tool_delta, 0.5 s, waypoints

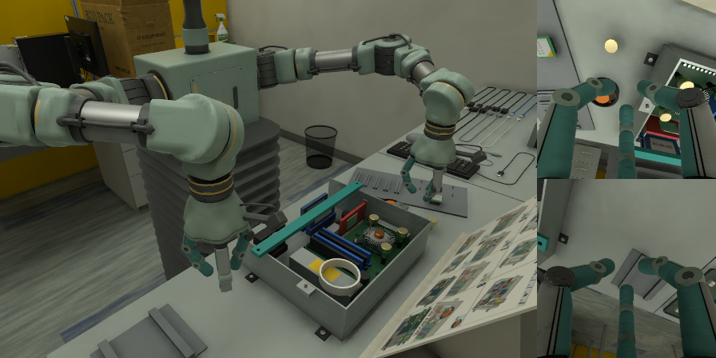R -81 403 398, 0 100 0, -71 0 -70, 32, tips 0 -24 146, 21 12 147, -21 12 147. L 365 464 712, 1 100 4, 2 4 -100, 29, tips 0 23 147, 20 -11 147, -19 -11 147. Base. Camera 587, -1 51 86, 100 2 0

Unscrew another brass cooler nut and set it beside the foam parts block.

R500500500500500500501t500500500i499500500m500500500 L444509499507497643501t500500500i500500500m500500500 B500500500
